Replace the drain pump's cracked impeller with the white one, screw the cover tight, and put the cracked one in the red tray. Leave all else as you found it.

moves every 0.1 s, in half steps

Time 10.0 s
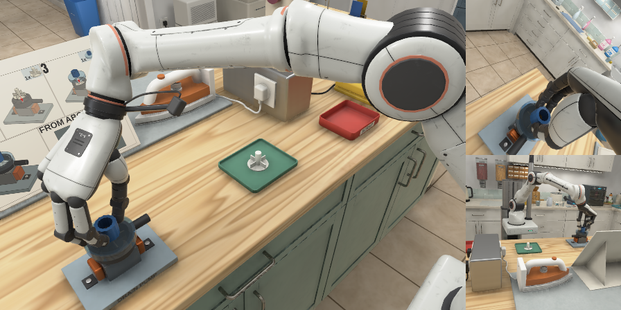C539 R444625350498600502456501410027t522542676i534591677m508591677r486561580l469559572e551549339

R499496496497436497500
R500496494497448497500t499520494i498492497m500492497
R500498494499474497500t500503500i500498500m500499500
R500498494499494496500t499499500i500501500m500501500
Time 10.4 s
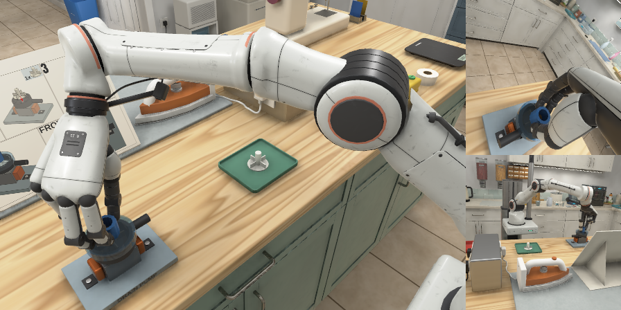C539 R444625350498600501485501401030t524540676i535591677m508591677r486561580l469559572e540562343

Rt498499500i500501500m500502500
R503498497499510497500t499500499i500502500m500503500
R505498497498534499500t499499499i500503500m500503500
R505496497498554499500t499496499i500506500m500505500r500499502l501498503
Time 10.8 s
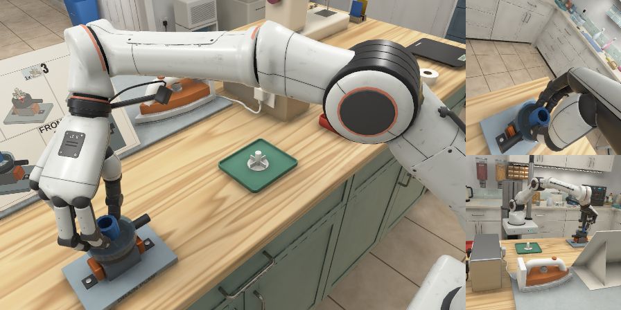C539 R443625349500600500469500405036t522536676i534594677m508594677r486561580l469559573e543559342

R505496497500562500500t499496500i499504500r500495505l501497504
R504496499499572502500t499497501i499503501m500503501r500497508l501497508
R504496499499578502500t500499501m500502501r500499505
R506496500501580503500r500500503l500499505
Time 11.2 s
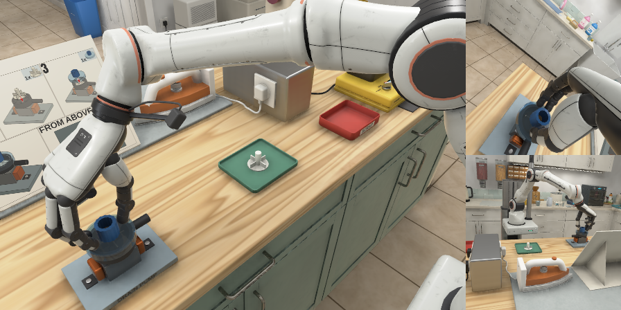C539 R444625349501600500424501435044t521533677i533599678m508599678r486557588l470556581e556544336

R505496497501574503500t500501500r500500503
R505494497501566503500l501500503
R504496499503562503500r500500503
R504496499503556503500r500500503
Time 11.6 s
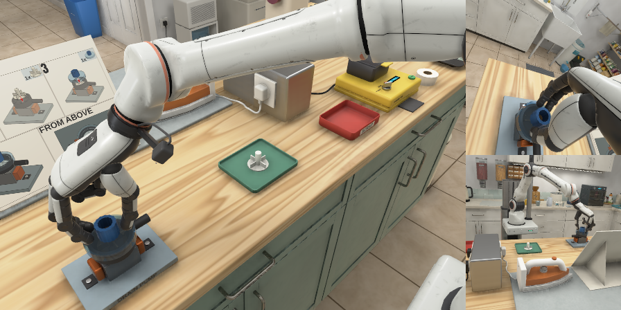C539 R444625349500600500402500479044t521534676i533599678m508599678r486557592l470555584e568535329

R503496497501550503500r500500503l500500501
R503496499502546501500
R503498499502544501500
R503498497502544501500
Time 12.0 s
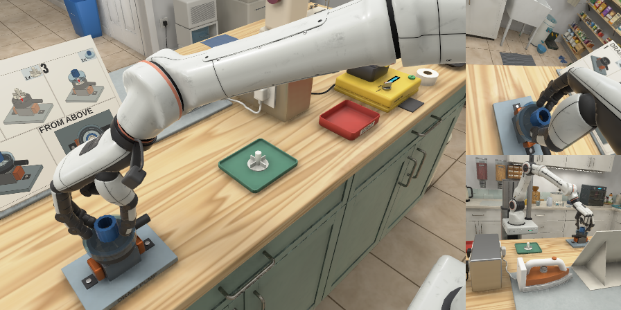C539 R444626349500600499401500514044t521534676i533599678m508599678r486557594l470555585e573532324

R505496497503544499500
R503496499503544499500
R503498499502544501500
R503498499502544501500
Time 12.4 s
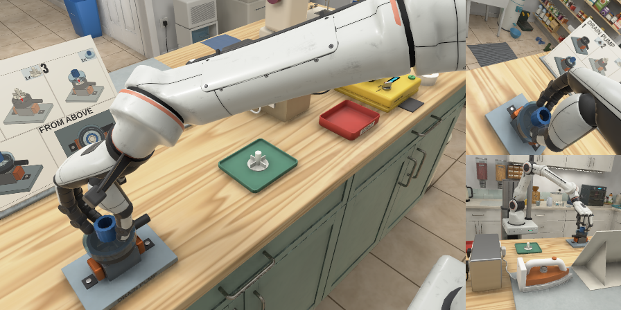C539 R444625349499600499411500545044t521534676i533599678m508599678r486557594l470555585e574531321

R503498499503546499500
R502498501503556499500
R502498501503568499500
R500496500503576499500
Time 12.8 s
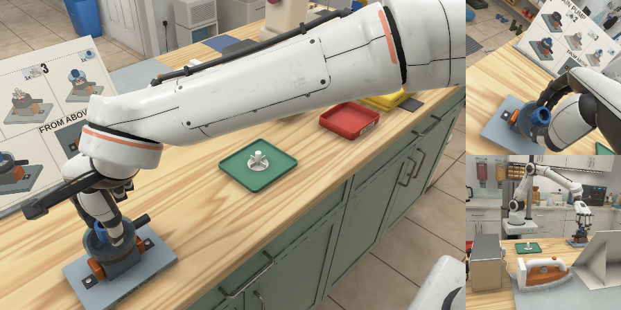C539 R444625349499600499439500579044t521534676i533599678m508599678r486557594l470555585e570533318

R500496500503580499500
R502498501503586497500
R502500501503586497500
R500500500503582497500
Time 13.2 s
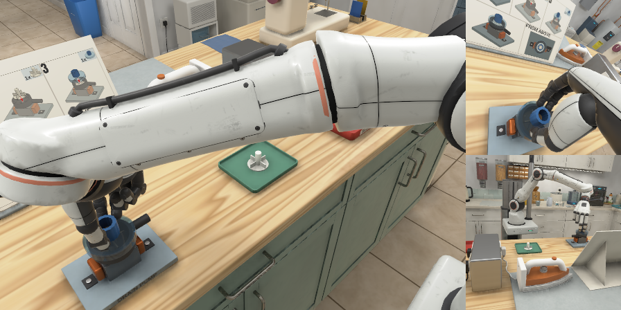C539 R444625349498600500498500600044t521534676i533599678m508599678r486557594l470555585e555542315

R502498501501578496500t500501500i500498500m501499500
R503500499501556498500t500506500i500494500m501493500
R503502499501524498500t500511500i500494500m500489500
R504500499501506498500t500505500i500494500m500495500
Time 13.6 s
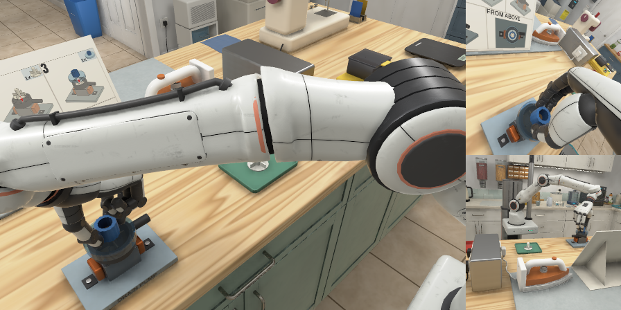C539 R444625349499600500530500595032t521540677i534594679m509593679r486557594l470555585e543552315

Rt500499500i500499499m500500499
Rt501508497i499495498m500494497r500500499l500500499
Rt502522494i499489497m499488496r500500496l501500496
R504496501500478500500t502530491i498484496m499484494r500500496
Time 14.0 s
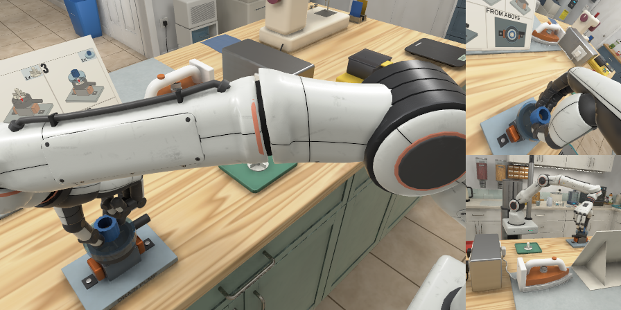C539 R444625349500600500528500596029t522541676i534592678m509592678r486557591l470555582e542553315

R504496501500448500500t503532489i498483495m499483493r500500496l501501496
R504496499500428500500t502529490i498485495m499485494r500500496l501501496
R504496499499420502500t502532489i497484495m499484494r500500496
R504496501499416502500r500501496l500501497
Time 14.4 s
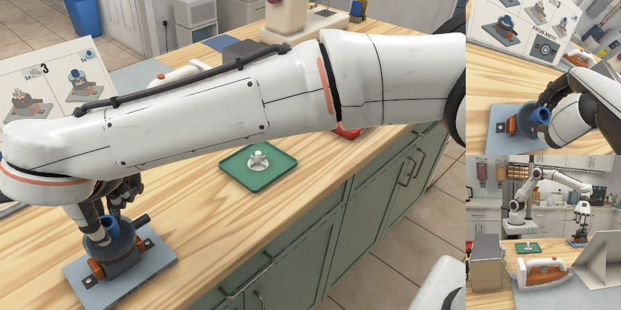C539 R444625349501600500475500597028t523542676i534591678m508591678r486557586l470556578e556541315

R504496501499416502500r500501496l500501497
R502496501499418504500t501531489m500485494r499501496l500501497
R503496499497422503500
R503496499499432504500t500530490i498485496m500486495r499501497l500501498
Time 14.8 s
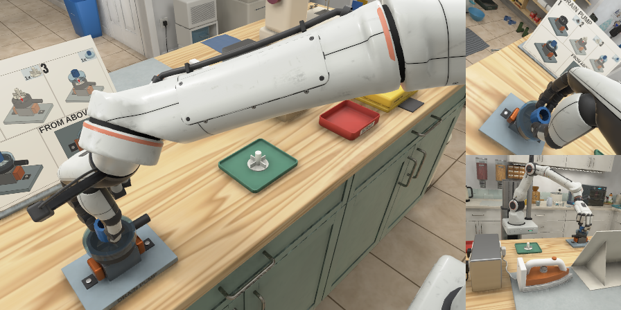C539 R444625349501600500424501565028t523542676i533591678m508591678r486558582l470558574e569533319

R503496499499444504500
R502496501497452503500t500529491i498486496r500502498l500501498
R502498501497456501500t501527491m501486494r500502499
R502498501497458501500t501527491i498487496m501487495r500502499
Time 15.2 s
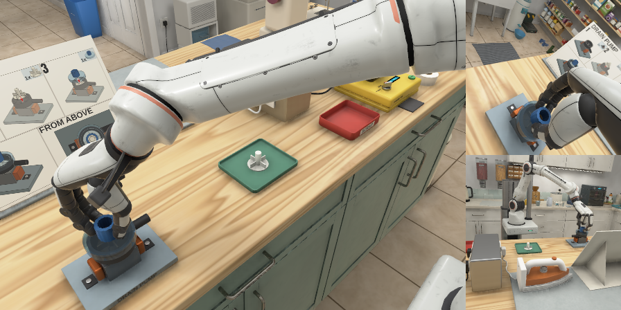C539 R444625349501600501406500533028t522541676i533591678m508591678r486560580l469559572e573532321

R502498501497458501500t501526492i498488496m500488495r500502499
R503498499497456501500t500525492
R503498499497456501500
R502498501497458501500
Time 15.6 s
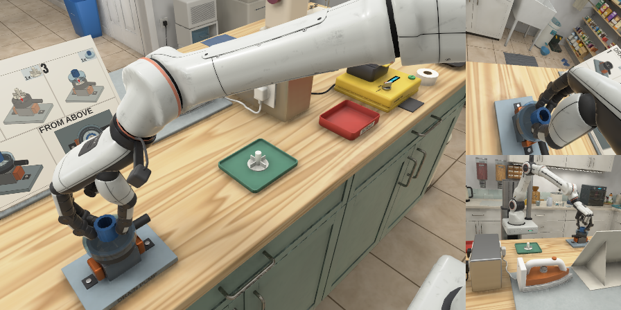C539 R444625349500600501400500501028t521541676i533590678m508591678r486561579l469559572e572532325

R502496501497458501500t501527492
R502496501497452501500t501528491
R501496498497444501500
R501496498497440501500
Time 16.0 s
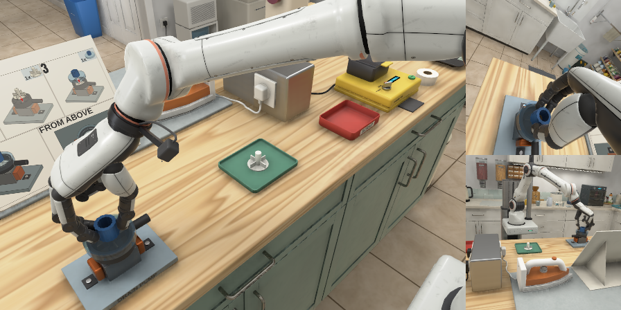C539 R444625349499600501407500463028t521541676i533590677m508590678r486561579l469559572e568535329

R501496498498436499500
R501496498498430499500
R501496498498420499500
R501496498496420499500
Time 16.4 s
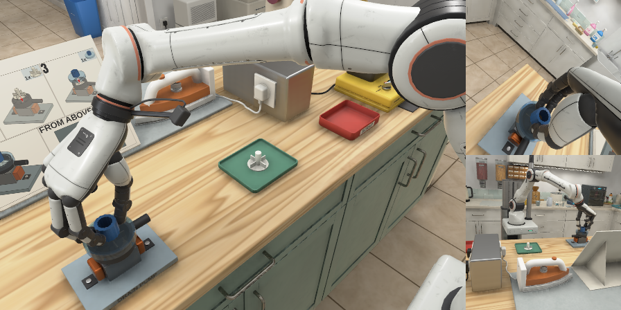C539 R444625350498600502441500419028t522541676i533590677m508590677r486561579l469559572e556544336

R501496498497428497500
R501496498499434497500
R499496496499442497500t499522494i499491498m500491497
R501496496499466496500t499508498i500497499m500497499
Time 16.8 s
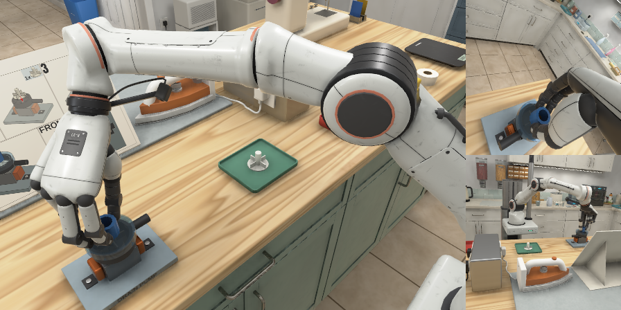C539 R444625350498600501483500401028t524540676i534591678m508590678r486561579l469559572e542560342

Rt499500500i500501500m500501500
Rt499499500m500502500
Rt499499500i499502500m500503500
Rt499499499i500503500m500503500
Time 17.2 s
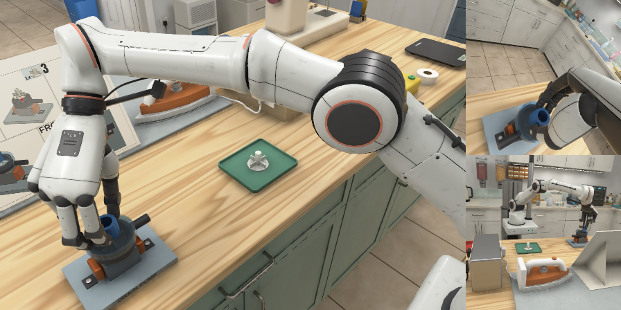C539 R444625349499600500485500401035t523536677i533593678m508593678r486561579l469559572e539563343

Rt499497499i500506500m500506500r500499502l500499502
R503498499500500500500t498497499m500506500
Rt498497500m501504500r500497509l500499506
R504498501500504500500t499499500i500502500r500498506l502496506
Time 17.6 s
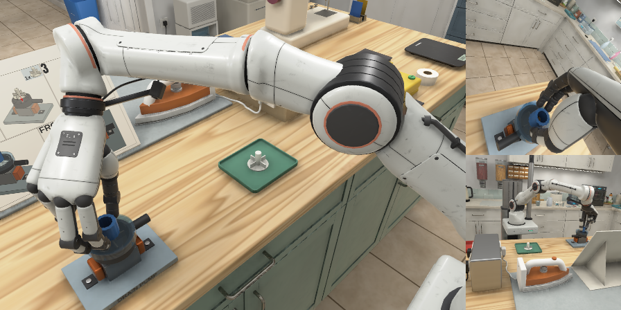C539 R443625349499600500484500401044t521533676i533598678m509599678r486558585l469557577e539564343

R504498501500526500500r500496506l501498507
R504498501500548500500r500498505l501499506
R506496500499558502500r500500503l500501504
R504496501501564503500r500500502l501500503
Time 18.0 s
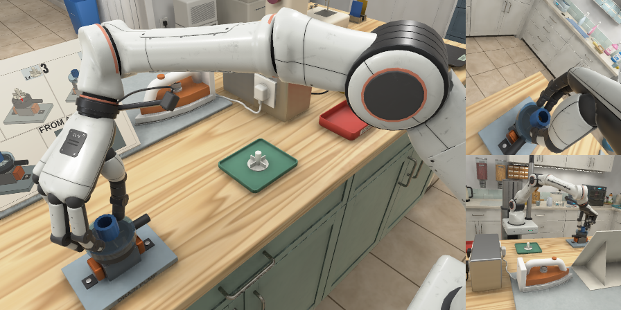C539 R444625349501600500451500413044t521533676i533599678m509599678r486556591l469556584e547553340

R504496501501574503500r500501502
R504496501501582504500
R506494502501576504500r499501502
R504494499503568505500
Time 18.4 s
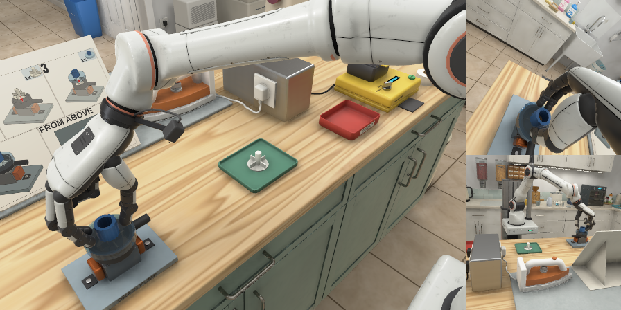C539 R444625349501600499411500453044t521533676i533599678m509599678r486557593l470555585e562539333

R503496499503562503500r500500501
R504496499503558503500
R504496499504552501500
R504496499504546501500
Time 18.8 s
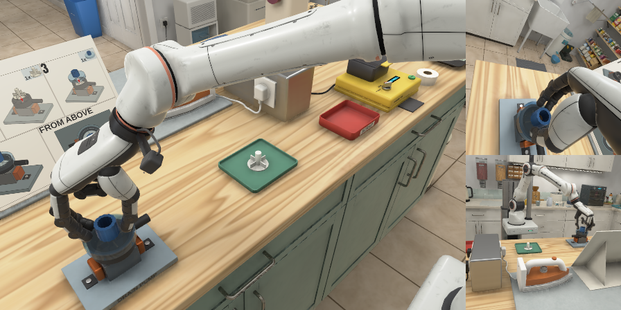C539 R444625349501600499400501494044t521533676i533599678m509599678r486557594l470555585e570533327

R503496499504544501500
R504498501502544501500
R504496499502544501500
R503496499502544501500
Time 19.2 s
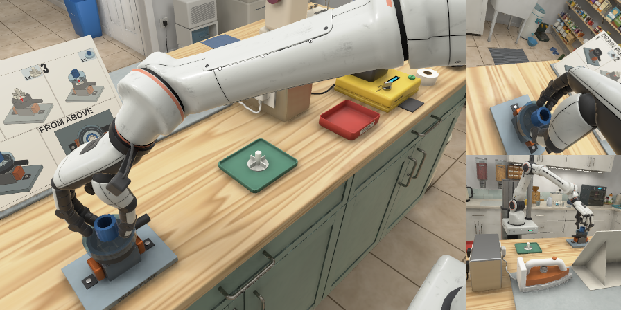C539 R444625349500600499404500527044t521533676i533599678m509599678r486557594l470555585e573532323

R503496499504544501500
R502498501504544501500
R502498501503544499500
R502498501503550499500
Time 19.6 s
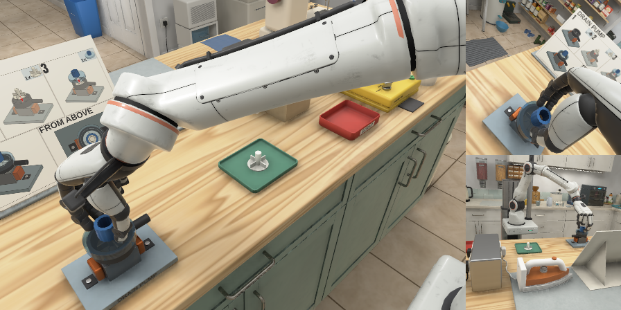C539 R444625349500600499418500558044t521533676i533599678m509599678r486557594l470555585e573532320

R502498501503562499500
R502496501504570499500
R502496501504578499500
R500498500503584499500
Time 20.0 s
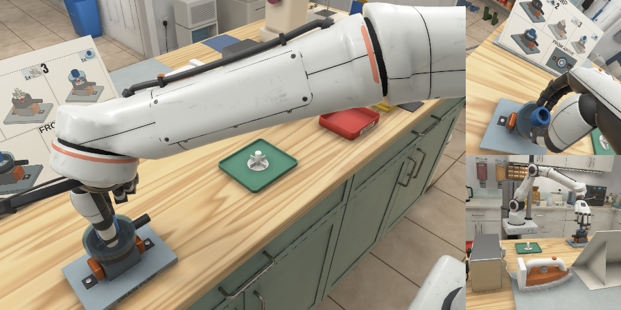C539 R444624349498600499461500592044t521533676i533599678m509599678r486557594l470555585e565535317

R500498500503586499500
R503500499501582496500
R503500499501576496500
R502500501501564498500t500503500i500497500m500496500
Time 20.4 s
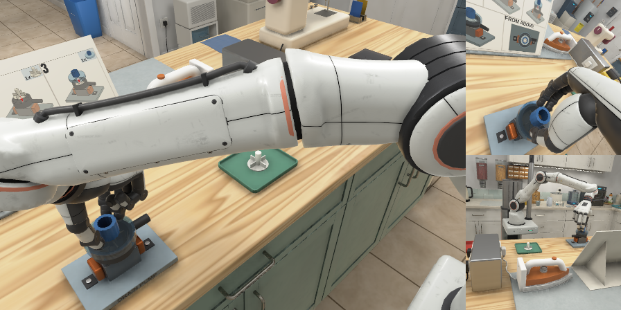C539 R444624349498600500519500598044t521533676i533599678m509599678r486557594l470555585e548547315

R502500501501538498500t500508500i500492500m500491500
R504500501501514498500t500510500i500490500m500494500
Rt500508501i500496500m500501500
Rt500499500m500498499
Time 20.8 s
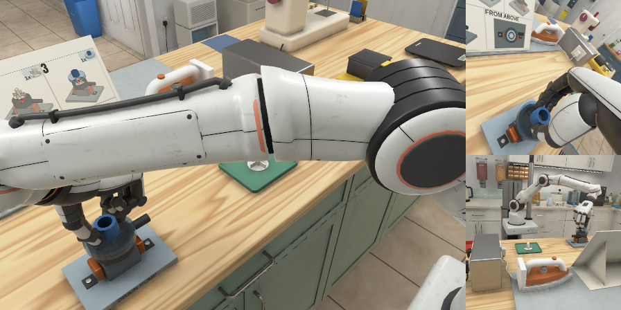C539 R444624349499600500531500595032t522540677i534593678m509595678r486557594l470555585e542553315

Rt501512496i499493498m499491497r500501497l500500497
R504500501501490498500t502524492i498486496m499484495r500500496l501500496
R504498501500462500500t503532489i498483495m499483494r500500496
R504496499500436500500r500500496l501501496
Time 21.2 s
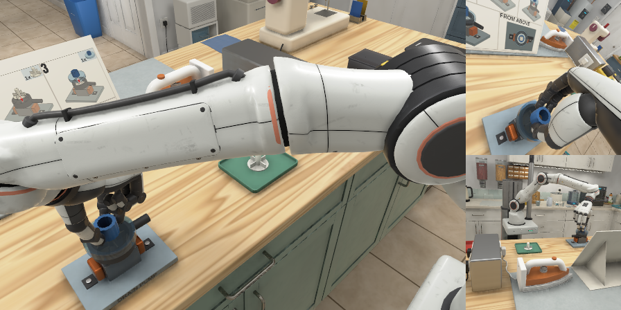C539 R444625349500600500512500599028t523541676i534591678m508591677r486557589l470556581e546549315

R504496499500424500500t502532489i497484495m500484494r500500496
R502496501499418502500t501532489r500500496l501501497
R504496501497414501500r499501496l500501497
R504496501499418504500
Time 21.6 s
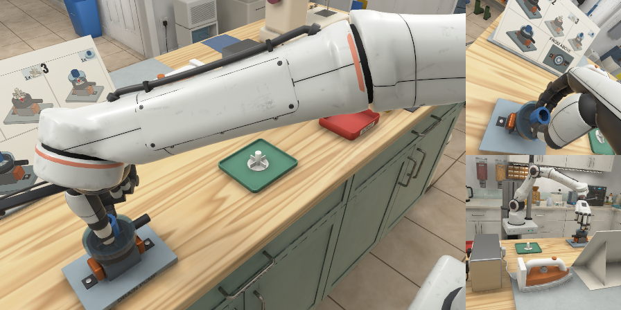C539 R444625349501600500451500587028t523541676i533591678m509590677r486558584l470557576e562537316

R504498501499424504500t500531489m500485494r500501496l500501497
R504498501499426504500t500530490i498485496l500501497
R502498501497436501500
R502498501497450501500t500529491i498486496m499486495r499502498l500501498
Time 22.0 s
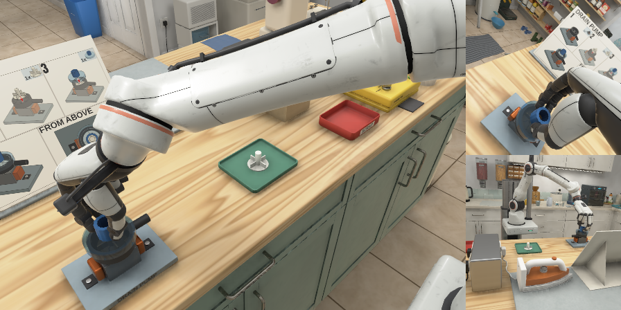C539 R444624349501600501415501552028t523541676i534590678m509591677r486558581l469558573e572532320

R502498501499454504500t499528491m499487495
R504498501499456504500t500527491i498487496r499502499
R503498503497456501500i498488496r500502499
R501498503497456501500t500526492m500488495
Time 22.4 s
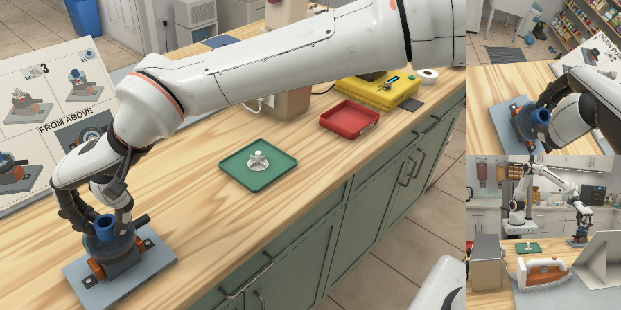C539 R444624349500600501402500521028t522541676i534590678m508590678r486561579l469559572e574532322

R501498503497456501500
R501498503497456501500t500527491
R501498503497456501500
R501498503497456501500
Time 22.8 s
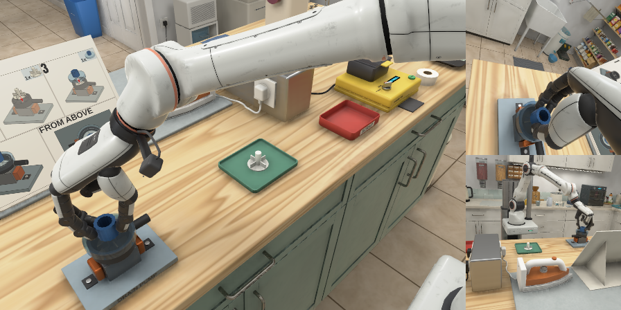C539 R444624349500600501401500488028t522541676i534590678m508590677r486561579l469559572e571533326

R499498502498448499500t500529490i498487496m500487495
R499498502498440499500
R499498504497438501500
R499498504496432501500
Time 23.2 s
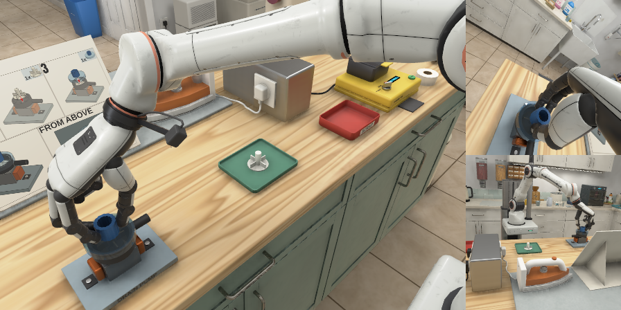C539 R444624350499600501416500445028t523540676i534590678m508590677r486561579l469559572e564538332

R499496504496424499500
R499496502499420497500t499530490
R499498502499426497500
R499498502499436497500
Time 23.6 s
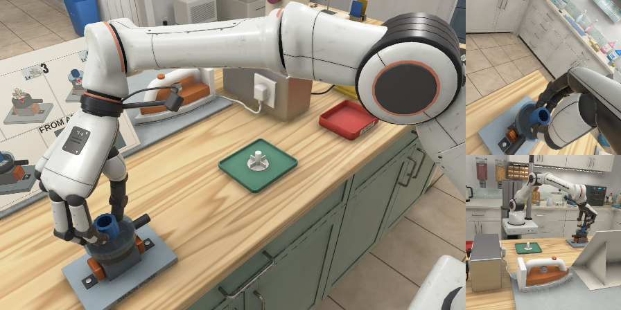C539 R444624350499600501459500409028t523541676i534590678m508590677r486561579l469559572e550551340

R499496502499440497500
R499496502499452497500
R499494502499476497500t497529491i497486496
R502492501
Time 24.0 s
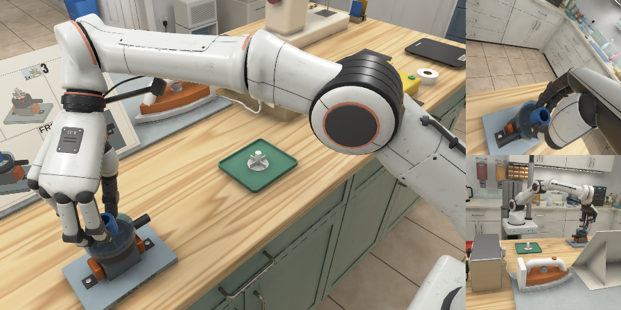C539 R444624350499600500486500401028t522541676i534591678m508591678r486561579l469559572e539564343

R502490501
R502488501
Rt500527491i498487496m500486495
hold
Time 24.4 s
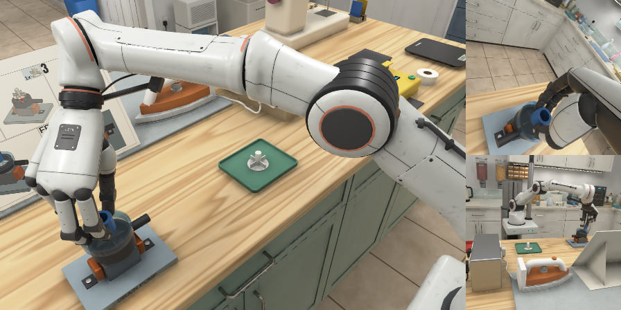C539 R443622350499600500485500401028t519541676i534590678m508592678r486561579l469559572e538565343

Rt502526492i498488496
hold
R504490499500502500500t503525492
R504474499500506500500
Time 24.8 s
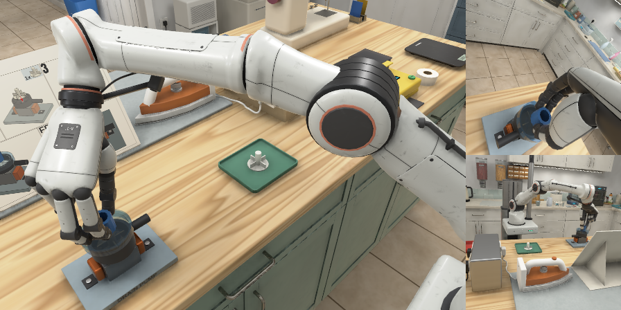C539 R443621350500600500484500401028t519541676i534590678m509592678r486561579l469559572e538565343

R508462507500514500500
R516456522500520500500t503526492
R533464544499526502500
R550482570499532502500
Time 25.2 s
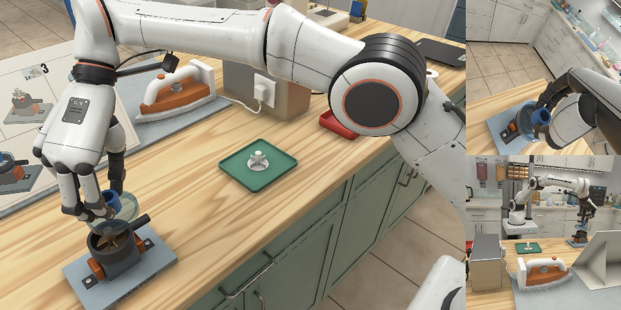C539 R448614357500600500468500405028t519541676i534590678m509592678r486561579l469559572e545558344

R561496588499534502500
R563500593500534500500
R561506586500534500500
R555518580502534501500
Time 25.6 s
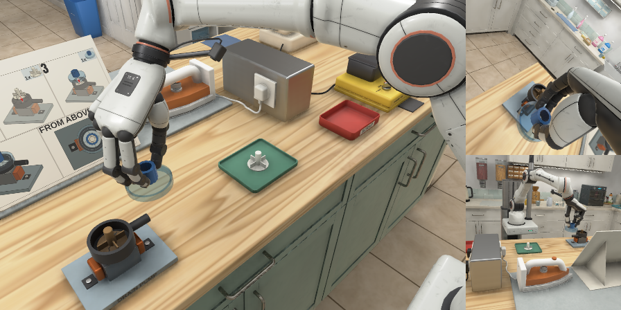C539 R461616376499600499444499417028t519541676i534590678m509592678r486561579l469559572e558547347

R546538567502536501500t504526492
R536560551502538501500
R524578530502536501500
R513590512502532501500
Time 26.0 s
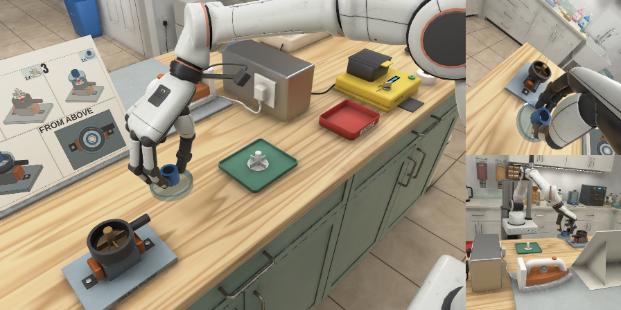C539 R467630386500600499423499436028t520541676i534590678m509592678r486561579l469559572e566542348

R504588501502528501500
R501574498502522501500
R501556498502514501500
R503536499504506501500
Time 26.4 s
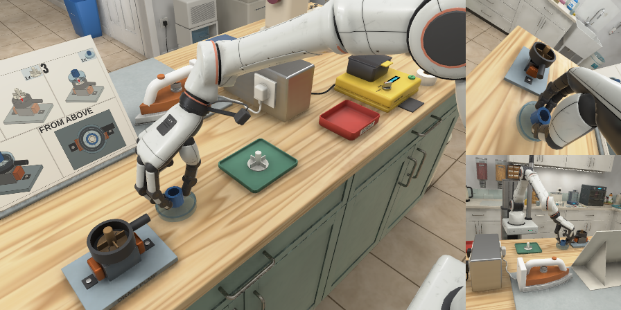C539 R467645386500600499415500448028t521541676i534590678m509592678r486561579l469559572e566542348

R503522497t502515496i499493498m500492497
R501506498501500503500t500501500i500499500m500499500
Rt500499500i500501500m500501500
Ri500502500m500502501
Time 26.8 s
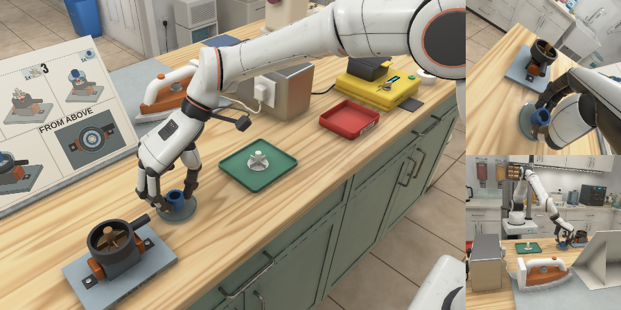C539 R467647386499600500414499448032t521538676i534591678m509592678r486561579l469559572e566542348

Rt500499500i500502500m500503500
Rt500499500i500503500m500503500
Rt500493500i500508500m500508500r500499502l500499502
Rt500493500m500507500r500497509l501497508
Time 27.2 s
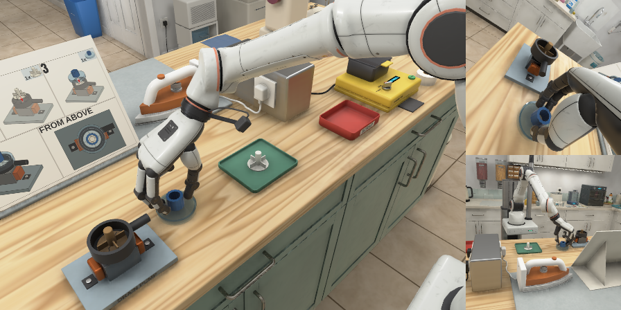C539 R467647386499600500415500448043t521534676i534598678m509599679r486560581l469558574e566542348

Rt500496500r500498506l500499506
R503498499r500496506l500499503
Rr500497505l500500502
hold
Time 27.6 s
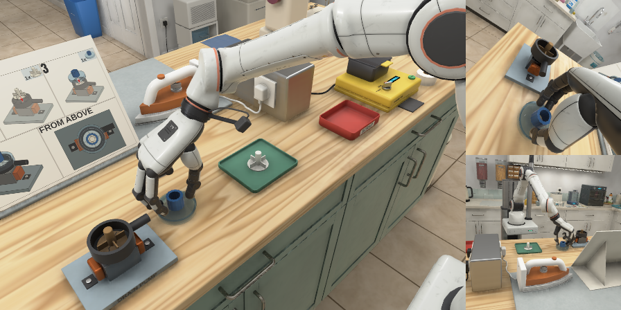C539 R467647386499600500415500448048t521532676i534600678m509602678r486555590l469557580e566542348

Rr500500503l501500502
Ri499501500r500501502l501500502
Rr500501502l501500502
R502492501r500501502l500500502
R502478501500502500500l500500502
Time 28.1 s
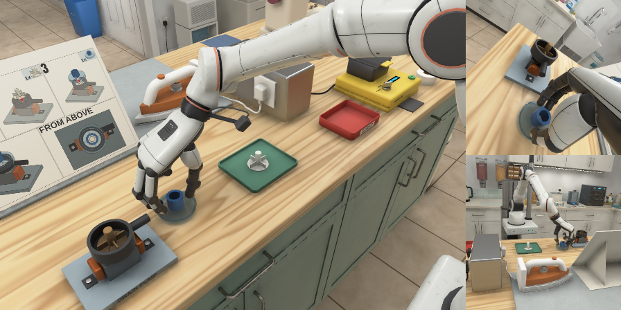C539 R467646386500600500414500448048t521532676i533601678m509602678r486557594l469557583e566542348

R503460499499504502500l500499502
R503444497499504502500
R499430491499506502500t501505500i500496500m500494499l501499501
R491418481497508503500t501510500i500490500m500488499
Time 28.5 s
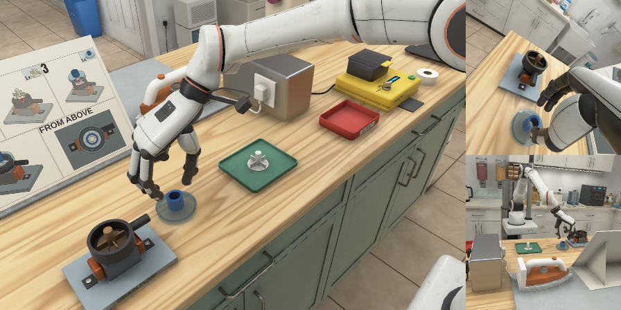C539 R466633385498600500412498452042t521535676i533599678m509598678r486557594l470555585e570538345

R483416467497508503500t500511500i500489500m500488500
R473422452499508504500t500502500i500499500m500499500r500500499
R465440439499508504500t501513497i500494499m500495498r500501497l500501497
R458462426497510503500t500502500i500497500m500498500r499500500l500501500
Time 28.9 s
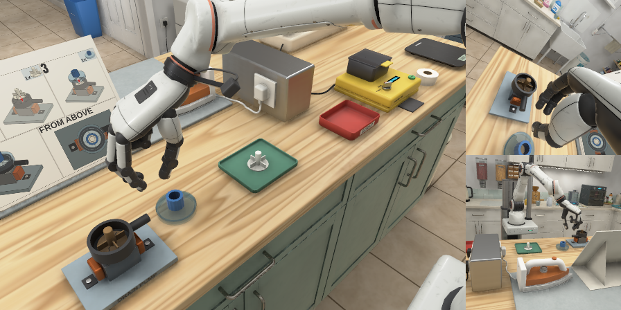C539 R459619373495600498409495458020t522547675i533589678m509589677r486557592l470556583e574534338

R453482421499510504500t500501501r500500501l500500501
R454496419499508504500t500506499i500496499m500496499r500500499l500499500
R459500424498506506500t500499500i500499500m501500500r500500501l500499500
R465502437498506506500m500501501r500500501
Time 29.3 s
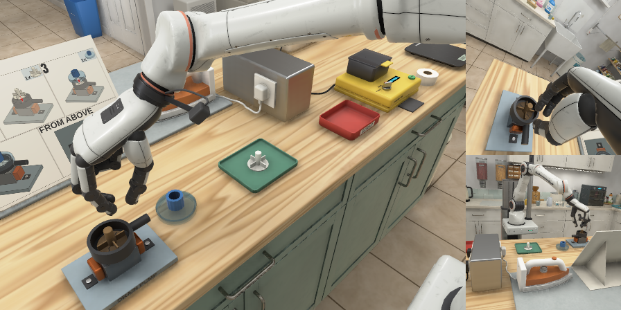C539 R449618357493600498407493463017t522548676i533587678m509587677r486557593l469555584e573533332

R474502450499506504500i500502501m500502501
R482500465499504504500
R490500478
R499498491
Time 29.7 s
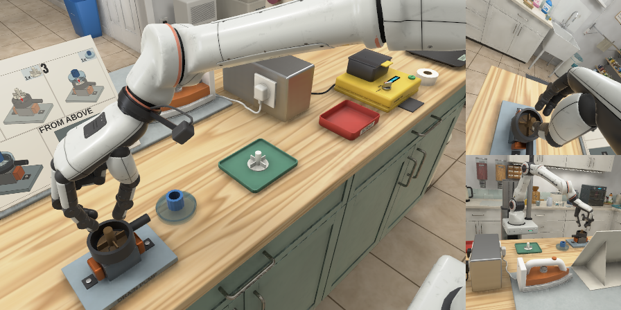C539 R445618350492600497406491466022t521545676i533588678m509588678r486557594l469555584e572533329

hold
hold
hold
R501512503
